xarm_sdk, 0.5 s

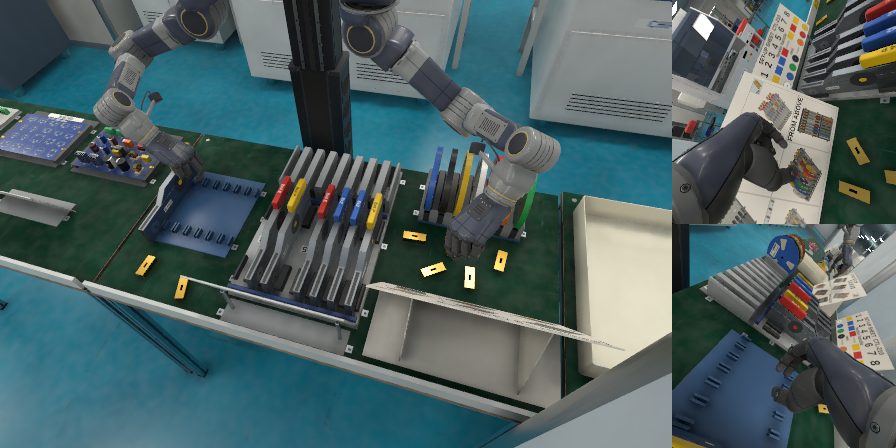R 344 -217 956, 1 1 -100, 2 100 1, 22, tips 15 28 124, 24 65 125, 6 66 126, -10 40 66, -21 39 60. L 439 502 1003, 12 12 -99, -71 70 0, 17, tips 15 -24 124, 15 -69 125, 6 -43 74, -10 -40 66, -22 -39 60. Base. Camera 927 424 1716, -55 -23 -80, -29 95 -7
right.set_servo_cartesian([343.7, -216.8, 955.6, 179.3, 0.3, 178.9])
right.set_gripper_position(195)
right.move_thumb(14.8, 28.2, 124.4)
right.move_index(23.7, 64.8, 125.5)
right.move_middle(6.0, 65.7, 125.7)
right.move_ring(-9.8, 40.3, 65.8)
right.move_little(-21.5, 39.3, 59.6)
left.set_servo_cartesian([438.7, 502.4, 1002.8, 180.0, 9.8, -134.6])
left.set_gripper_position(155)
left.move_thumb(15.0, -23.9, 124.4)
left.move_index(15.3, -69.2, 125.2)
left.move_middle(6.4, -43.5, 73.9)
left.move_ring(-9.7, -40.2, 66.2)
left.move_little(-21.6, -39.5, 59.9)
base.move(0.0, 0.0, 0.0)

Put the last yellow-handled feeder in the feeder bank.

right.set_servo_cartesian([327.1, -319.1, 940.5, 179.8, 0.2, 179.3])
right.set_gripper_position(196)
right.move_thumb(15.0, 28.2, 124.5)
right.move_index(23.7, 64.6, 125.4)
right.move_little(-21.3, 39.3, 59.8)
left.set_servo_cartesian([438.7, 502.2, 1003.2, 180.0, 9.8, -134.6])
left.set_gripper_position(158)
left.move_thumb(14.8, -23.6, 124.4)
left.move_index(15.0, -69.5, 125.2)
left.move_middle(6.3, -43.3, 73.2)
left.move_ring(-9.8, -40.2, 66.2)
left.move_little(-21.3, -39.7, 59.1)
base.move(-0.2, 0.2, 0.0)
